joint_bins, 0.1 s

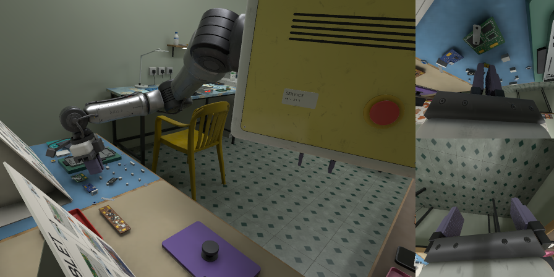R joints 81 18 -116 99 -104 64 -94, 448 -35 908, 0 0 -100, 0 -100 0, 94. L joints 54 34 127 100 -67 -97 -29, 42 616 887, 14 -28 -95, 89 45 0, 8. Torso joints 445. Base. Camera -499 28 1310, 87 34 -37, 40 -91 9

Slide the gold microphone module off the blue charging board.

128 128 128 128 128 128 128 255 128 128 128 128 128 128 128 21 128 128 128 128
